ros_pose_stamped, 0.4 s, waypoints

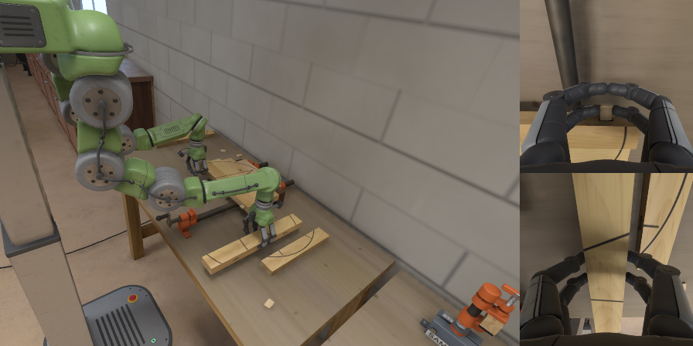R 484 -330 70, 0 0 -100, -1 -100 0, 53, tips 18 -34 146, 18 34 146, -18 34 146, -18 -34 146. L 511 161 64, 0 0 -100, 0 100 0, 0, tips 18 8 130, 18 -5 130, -18 -16 131, -18 16 131. Base. Camera -70 -861 807, 60 61 -52, 76 -64 13
right_pose: {position: {x: 0.4842, y: -0.3301, z: 0.0700}, orientation: {x: -1.000, y: 0.003, z: 0.001, w: 0.000}}
right_gripper: {position: 0.0525}
right_thumb: {thumb_x: 0.0184, thumb_y: -0.0344, thumb_z: 0.1463}
right_index: {index_x: 0.0184, index_y: 0.0341, index_z: 0.1464}
right_middle: {middle_x: -0.0184, middle_y: 0.0341, middle_z: 0.1462}
right_ring: {ring_x: -0.0184, ring_y: -0.0343, ring_z: 0.1465}
left_pose: {position: {x: 0.5107, y: 0.1611, z: 0.0644}, orientation: {x: 0.000, y: -1.000, z: -0.001, w: 0.002}}
left_gripper: {position: 0.0000}
left_thumb: {thumb_x: 0.0184, thumb_y: 0.0080, thumb_z: 0.1300}
left_index: {index_x: 0.0184, index_y: -0.0052, index_z: 0.1300}
left_middle: {middle_x: -0.0184, middle_y: -0.0160, middle_z: 0.1313}
left_ring: {ring_x: -0.0184, ring_y: 0.0160, ring_z: 0.1314}
base: {forward: 0.0000, left: 0.0000, turn_left: 0.000}

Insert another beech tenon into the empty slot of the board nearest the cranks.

right_pose: {position: {x: 0.4842, y: -0.3300, z: 0.0715}, orientation: {x: -1.000, y: 0.003, z: 0.001, w: 0.000}}
right_gripper: {position: 0.0376}
right_thumb: {thumb_x: 0.0184, thumb_y: -0.0204, thumb_z: 0.1433}
right_index: {index_x: 0.0184, index_y: 0.0132, index_z: 0.1414}
right_middle: {middle_x: -0.0184, middle_y: 0.0132, middle_z: 0.1412}
right_ring: {ring_x: -0.0184, ring_y: -0.0134, ring_z: 0.1415}
left_pose: {position: {x: 0.5127, y: 0.1609, z: 0.0656}, orientation: {x: 0.000, y: -1.000, z: -0.001, w: 0.001}}
left_thumb: {thumb_x: 0.0184, thumb_y: 0.0075, thumb_z: 0.1300}
left_index: {index_x: 0.0184, index_y: -0.0030, index_z: 0.1287}
left_middle: {middle_x: -0.0184, middle_y: -0.0110, middle_z: 0.1287}
left_ring: {ring_x: -0.0184, ring_y: 0.0109, ring_z: 0.1287}
base: {forward: 0.0000, left: 0.0001, turn_left: 0.000}
